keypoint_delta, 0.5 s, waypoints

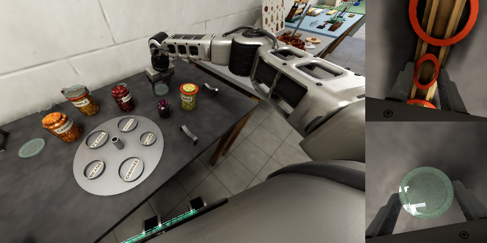R -105 375 505, -14 98 17, 77 0 64, 75. L -712 397 60, 0 100 -1, 72 0 69, 34. Base. Head -20 52. Camera 420, 0 78 62, 100 0 0

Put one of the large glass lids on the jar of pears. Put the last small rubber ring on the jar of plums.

R563408459507501513501501490 L500500500497499497504499503 B500500500
